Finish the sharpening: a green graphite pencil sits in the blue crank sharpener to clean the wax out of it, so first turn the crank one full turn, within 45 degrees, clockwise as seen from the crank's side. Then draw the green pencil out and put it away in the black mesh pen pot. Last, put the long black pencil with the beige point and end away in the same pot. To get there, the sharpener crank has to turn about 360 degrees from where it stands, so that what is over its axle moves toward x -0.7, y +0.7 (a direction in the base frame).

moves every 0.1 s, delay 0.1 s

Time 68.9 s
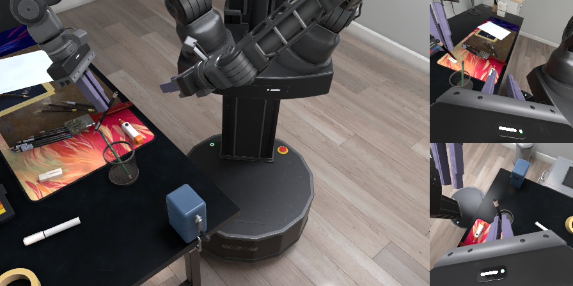C546 R439667434544589488478498402007e473572486 L473668458440560553566500575028e580585456

R523499485499503494500e488498510
R516501492499501498500e495498506
hold
hold
hold
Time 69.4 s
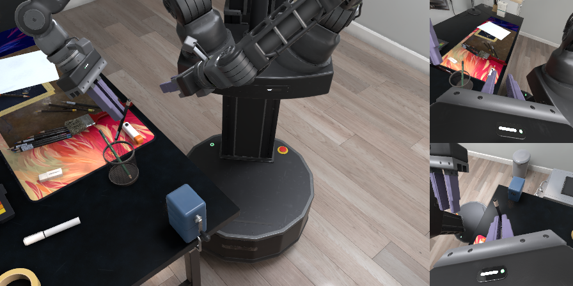C546 R448666427553584485473500404007e467572490 L473668458440560553566500575028e580585456

R499510501e495503497
R497522501e490506494
R495532502e486509490
R494539502e488512483
R494542503e492515477
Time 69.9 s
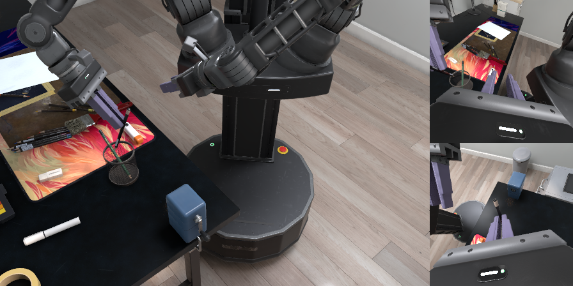C546 R447675427553583486473501404007e463574487 L473668458440560553566500575028e580585456

R494542503
R495537503
R496530502
R497521502
R498514502
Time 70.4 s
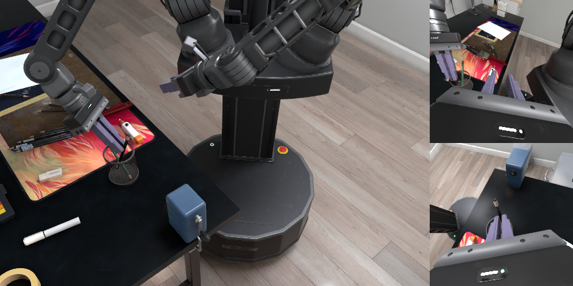C546 R444697428553583485473500404007e458583475 L473668458440560553566500575028e580585456

R500506501
hold
R501499501
hold
R501499501500500500512
hold
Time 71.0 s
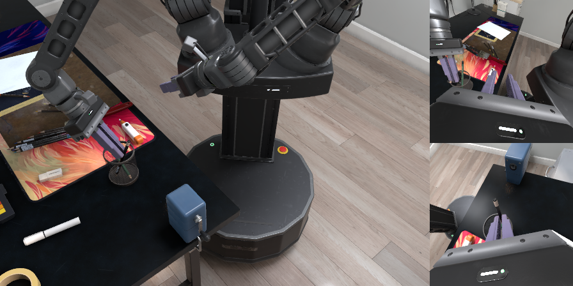C546 R443701429553584485473500404007e457585474 L473668458440560553566500575028e580585456

hold
hold
hold
hold
R499497501
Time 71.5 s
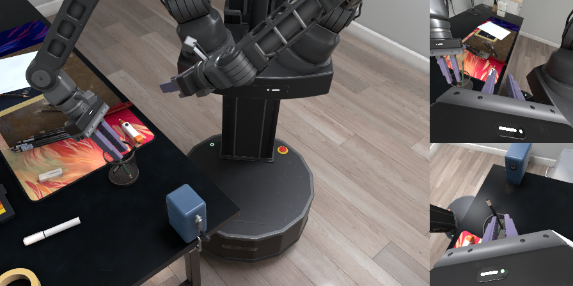C546 R443701429553584485473500404019e457585474 L473668458440560553566500575028e580585456

R494489502
R488479505
R483467509
R479459513e494486525
R480456518e490484534
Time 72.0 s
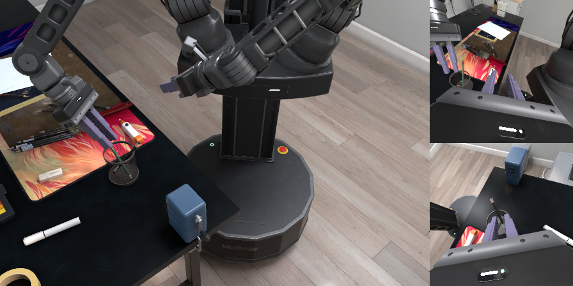C546 R436690431553584485473500404019e457582478 L473668458440560553566500575028e580585456

R482458522e490485536
R487465519
R493476514
R498487508
hold
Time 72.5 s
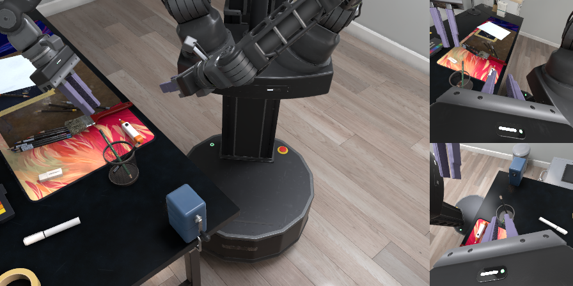C546 R428672440553584485472500404019e453575494 L473668458440560553566500575028e580585456

R501499501
hold
hold
hold
hold
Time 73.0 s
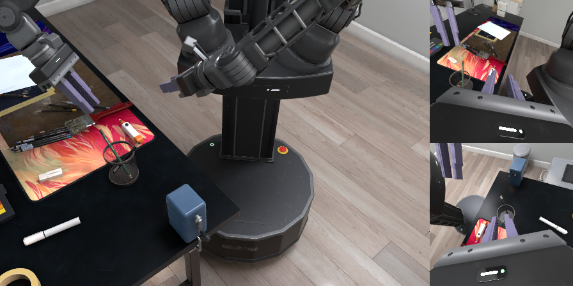C546 R428672440553584485473500404019e453575495 L473668458440560553566500575028e580585456

hold
hold
hold
hold
hold
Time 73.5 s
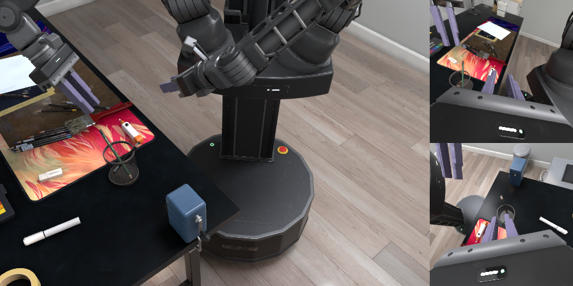C546 R428672440553584485473500404019e453575495 L473668458440560553566500575028e580585456

done
